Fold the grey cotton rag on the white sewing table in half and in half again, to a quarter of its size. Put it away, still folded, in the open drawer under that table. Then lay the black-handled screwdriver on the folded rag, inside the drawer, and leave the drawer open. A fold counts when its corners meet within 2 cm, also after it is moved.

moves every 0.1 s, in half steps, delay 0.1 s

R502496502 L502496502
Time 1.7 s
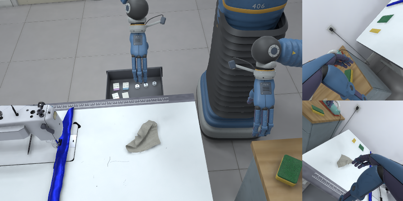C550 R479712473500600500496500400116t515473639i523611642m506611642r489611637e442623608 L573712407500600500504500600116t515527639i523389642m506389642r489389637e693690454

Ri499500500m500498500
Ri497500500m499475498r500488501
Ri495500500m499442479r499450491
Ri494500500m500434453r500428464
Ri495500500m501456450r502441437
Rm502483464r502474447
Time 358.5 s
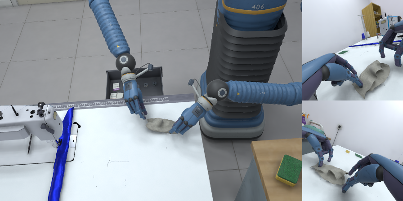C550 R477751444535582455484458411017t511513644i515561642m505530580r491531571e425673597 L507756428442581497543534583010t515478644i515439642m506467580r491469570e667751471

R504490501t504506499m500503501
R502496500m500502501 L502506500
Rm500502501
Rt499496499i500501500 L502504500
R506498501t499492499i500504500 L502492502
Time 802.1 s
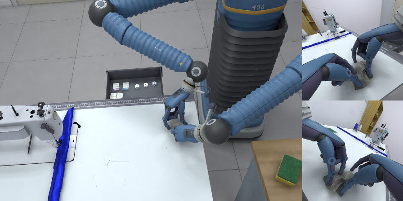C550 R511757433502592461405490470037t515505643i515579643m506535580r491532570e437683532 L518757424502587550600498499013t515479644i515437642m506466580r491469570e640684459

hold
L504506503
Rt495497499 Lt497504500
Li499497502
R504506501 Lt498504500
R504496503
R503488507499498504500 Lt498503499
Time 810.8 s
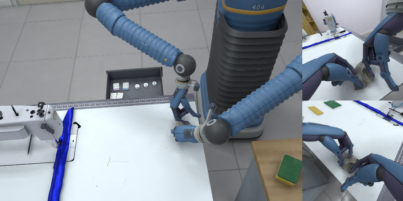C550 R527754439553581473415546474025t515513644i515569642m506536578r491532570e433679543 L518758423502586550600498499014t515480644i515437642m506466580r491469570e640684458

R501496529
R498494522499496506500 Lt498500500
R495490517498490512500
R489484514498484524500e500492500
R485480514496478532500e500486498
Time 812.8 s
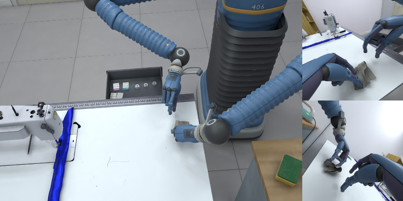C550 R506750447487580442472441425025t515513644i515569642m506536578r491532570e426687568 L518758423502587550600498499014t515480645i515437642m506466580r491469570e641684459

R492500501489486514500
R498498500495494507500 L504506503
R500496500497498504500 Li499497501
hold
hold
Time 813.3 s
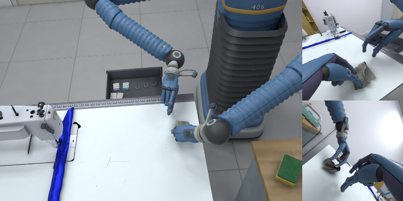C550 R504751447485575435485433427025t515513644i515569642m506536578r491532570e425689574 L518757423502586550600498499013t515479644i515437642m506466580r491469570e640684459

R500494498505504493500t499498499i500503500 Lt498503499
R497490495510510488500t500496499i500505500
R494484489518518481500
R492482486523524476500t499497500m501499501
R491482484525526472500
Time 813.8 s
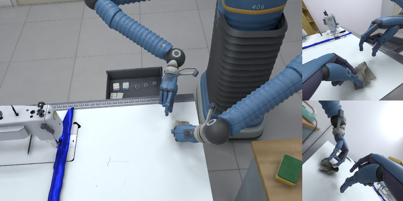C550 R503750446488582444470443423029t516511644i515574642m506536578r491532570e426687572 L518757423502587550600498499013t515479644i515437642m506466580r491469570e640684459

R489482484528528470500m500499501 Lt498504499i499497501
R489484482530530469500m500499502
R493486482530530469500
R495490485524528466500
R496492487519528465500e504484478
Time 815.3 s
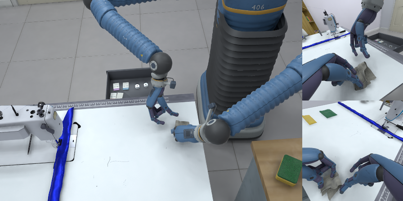C550 R503749437551582473415543470031t516509644i515574642m506535579r491532570e428681560 L518757423502587550600498499014t515481644i515437642m506466580r491469570e641684458

R520510500503506494500
R526512503500502498500
R526510503e503496484 Lt498502499
R524506502
R524502502
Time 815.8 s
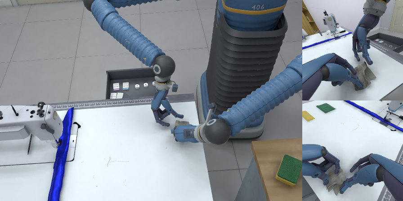C550 R508752436554580472416548473031t516509644i515574642m506535579r491532570e428681557 L518757423502587550600498499015t515481644i515437642m506466580r491469570e641684458

R524502502
R522500502
R522498502 Li500497502
R522498502 Lt498502500
R522500502
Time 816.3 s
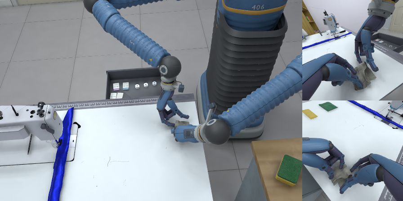C550 R514753436554580472416547473031t516509644i515574642m506535579r491532570e429681553 L518757423502587550600498499014t515481644i515437642m506466580r491469570e641684458

R522500502
R520498502 Li499496501
R520496502 Lt497501499
R518496503 Li498496501
R518496503
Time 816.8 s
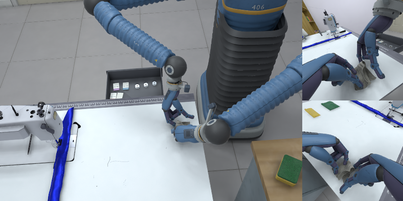C550 R519754436554580472416547473031t516509644i515574642m506535579r491532570e431680549 L518758423502587550600498499014t515480644i516437642m506466580r491469570e641684458

R518496501
R518496501e505490485
R518496501e504490487
R518494501e504500487
R518494501
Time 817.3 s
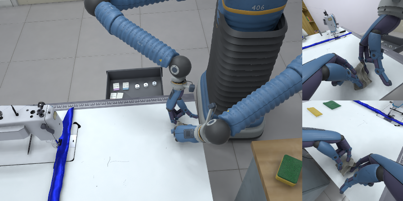C550 R523754437554580472416547473031t516509644i515574642m506535579r491532570e432679546 L518757423502587550600498499013t515480644i515437642m506466580r491469570e641684458

R518498503 L501506504i499497501
R518494501
R518494501
R518496503
R512496510
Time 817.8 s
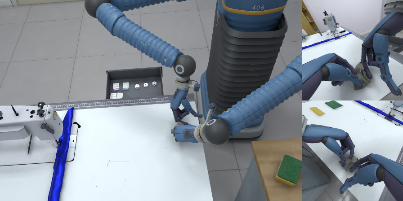C550 R528753437554580472416547473031t516509644i515574642m506535579r491532570e433679543 L518757423502587550600498499013t515480644i515437642m506466580r491469570e641684458

R509496520 Lt498503499
R506496525
R503496529 Li499496501
R501496529
R504496525
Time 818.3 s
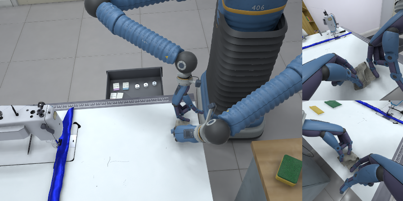C550 R529753442554580472416547473031t516509644i515574642m506535579r491532570e432679545 L518758423502587550600498499013t515480644i515437642m506466580r491469570e641684458

R503496515
L504504503
Li499496502
L503506505t498504500
R502496502500500502500
R497494504499496508500
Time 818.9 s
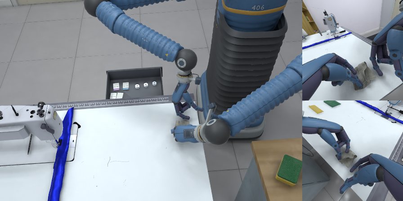C550 R529753445554580472416547473031t516509644i515574642m506535579r491532570e431680547 L518757423502587550600498499014t515481644i515437642m506466580r491469570e641684458

R493490505498490514500e503490496
R488484508496482524500 Lt498502499
R486478512496476534500 Lt498501499
R481480513495474540500 Li498496501
R481480513493472541500
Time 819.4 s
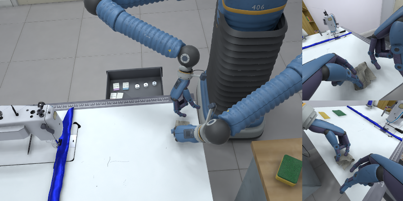C550 R525751447540589477413529459031t516509644i515574642m506535579r491532570e432678547 L518757423502587550600498499014t515480644i515437642m506466580r491469570e641684458

R480482511489472541500 L501506504
R480486509485472538500
R479494506481472535500e494506519
R479500504478472535500e491510527
R479500502476470534500 Li499495502
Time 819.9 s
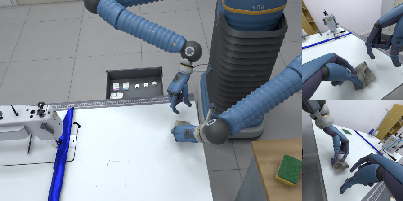C550 R518748449513595472423492436031t516509644i515574642m506535579r491532570e431678549 L518757423502587550600498499013t515480644i515437642m506466580r491469570e640684459

R479502502478470535500
R477502502476472532500
R479502502476472532500 Lt497502500
R477504502476472532500
R475502502476470532500
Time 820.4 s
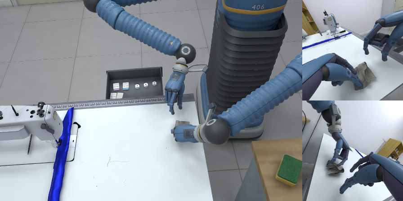C550 R510749448494588453451457425031t516509644i515574642m506535579r491532570e428683559 L518757423502587550600498499014t515481644i515437642m506466580r491469570e640684459

R477504502478472533500
R479502502478474531500 Lt497502499
R484502501484480521500
R488500500487486514500 L504504503
hold
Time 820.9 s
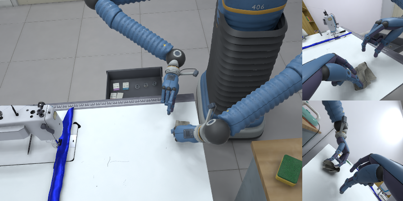C550 R504750447486576436482435426031t516509644i515574642m506535579r491532570e425688573 L518757423502587550600498499014t515481644i515437642m506466580r491469570e640684459

L503506505i498494502
R502496502500500500500 Lt497502499
R502496502
Rt499497499i500502500 Li499494501
R504494499503506496500t499495499i500505500 L502506502
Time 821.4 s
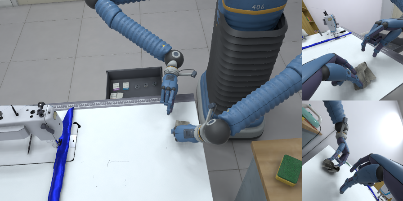C550 R504750447486574435484433427031t516508644i515574642m506535579r491532570e425688575 L518757423502587550600498499013t515480644i515437642m506466580r491469570e640684459

R507490497506512491500
R509488496509520483500 L504504503i499495502
R511486494512526478500
R514484492515532474500
R514484490517534473500 L501506504
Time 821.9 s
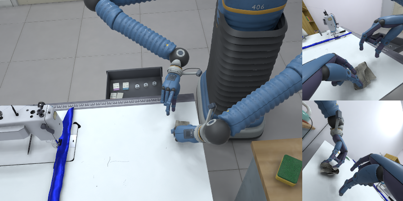C550 R505749446487581443464442427038t516504643i515579642m506534580r491532570e426687568 L518757423502587550600498499014t515480644i515436642m506466580r491469570e640684459

R514486490517534473500 Lt498503500
R512486490517534473500
R513490484513536474500
R512494480509538473500
R513502474507538475500 L503506505
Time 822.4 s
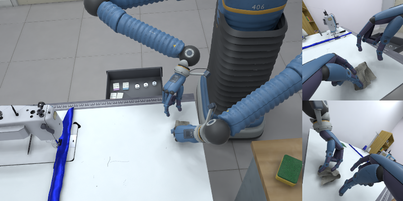C550 R509747443493590458429466438038t516504643i515579642m506534580r491532570e430682551 L518757423502587550600498499015t515481645i515437642m506466580r491469570e640684459

R512506470505538474500e521492439 Lt498501499
R512510470502536476500e522496443
R509508471502534478500e519498453
R508506479501526484500e515502464
R506502487500516490500e510504477 Li498496501
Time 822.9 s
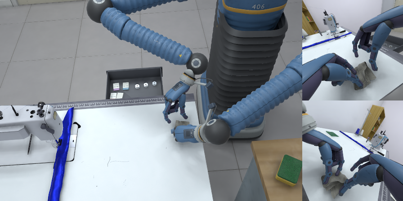C550 R511750435501592461407487465038t516504643i515579642m506534580r491532570e435680536 L518757423502587550600498499013t515480644i515437642m506466580r491469570e640684459

R503498494501508496500e506502487
R502494498 L503504505
hold
hold
R500506498 Li499496502
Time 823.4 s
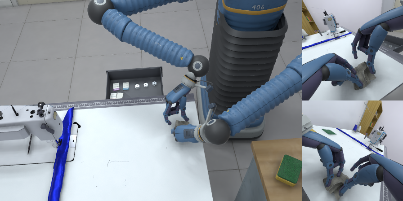C550 R512750434502592462405490470038t516504643i515579642m506534580r491532570e437680533 L518757423502587550600498499013t515479644i515437642m506466580r491469570e640684459

R499518494
R499522494500498500500 Lt497504500
R499520496 Lt497504499i499497501
R498514500 L503506505
R496510499
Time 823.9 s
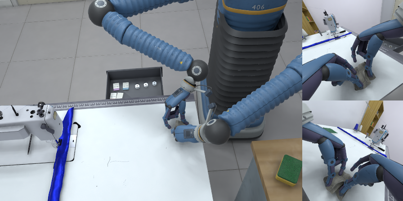C550 R511756433502592462405490469038t516504643i515579642m506534580r491532570e437682532 L518757423502587550600498499014t515481644i515437642m506466580r491469570e640684459

R494504501
R489500502
R487498502
R487498502 Lt498502499
R487498502
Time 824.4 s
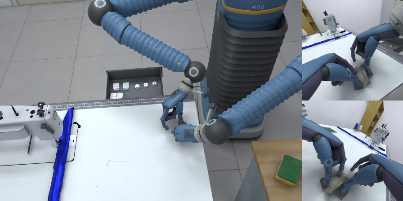C550 R509757433503592462405490469038t516504643i515579642m506534580r491532570e436683534 L518757423502587550600498499014t515480644i515437642m506466580r491469570e641684458

R488498500t498500500
hold
hold
R502498502 Li499498501
Rt498501500
Rt498502500i500498500 Lt497504499
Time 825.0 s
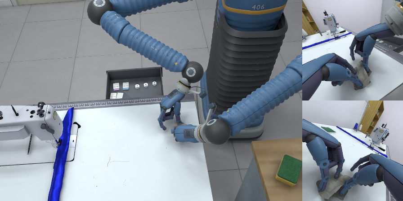C550 R506757433503592462405490469039t516503643i515579642m506534580r491532570e435683536 L518757423502587550600498499013t515480644i515437642m506466580r491469570e641684459

R504498503500502498500t499505500i500495500
R506498503501504496500
R506498503501504494500t499505500i500495500
R506498503501504494500t499505500i500495500
R506498503501504494500t499505500i500495500
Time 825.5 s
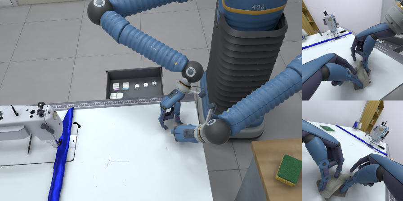C550 R507757433505592462404493471031t516508644i515574642m506535580r491532570e435683536 L518757423502587550600498499014t515480644i515437642m506466580r491469570e641684458

R508498503501504494500t499505500i500495500e500498498 L503506505
R508498503501504494500t499505500i500495500e500498498
R505498505501504494500t498505500i500495500e500500500
R505500505503504494500t498505500i500495500e500502498
R506498503503504494500t498505500i500495500
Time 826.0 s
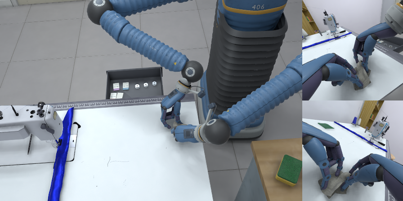C550 R508757434509592463403499475021t517515644i515565642m506536580r491532570e435683536 L518757423502587550600498499014t515480644i515437642m506466580r491469570e641684459

R508498503t499505500i500495500
R508496503500502498500t498505500i500495500
R508496503t499505500i500495500 Li499498501
R506496503t499505500i500495500
R506496503500502498500t499505500i500495500
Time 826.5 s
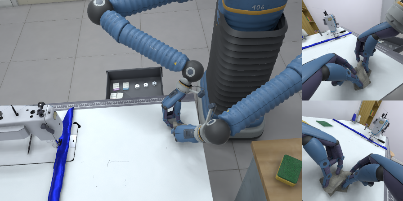C550 R510757434511593464403502477013t516519645i515558642m506536580r491532570e435683536 L518757423502587550600498499014t515480644i515437642m506466580r491469570e641684458

R508496503t499505500i500495500
R508496503t498505500i499495500
R508496503500502500500i499495500
R508496503500502498500t498504500i500494500
R508496503500502498500t499504500i501494500
